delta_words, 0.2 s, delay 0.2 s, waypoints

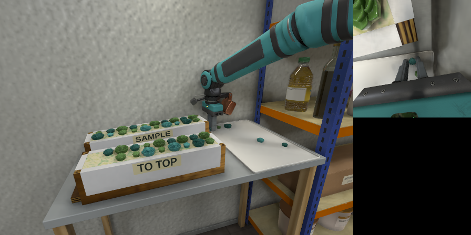R 149 317 748, 0 100 0, -31 0 95, 20. Camera 334, -2 33 94, 100 5 0

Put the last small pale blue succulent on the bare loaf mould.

R right 0 tipaway 0 close 4
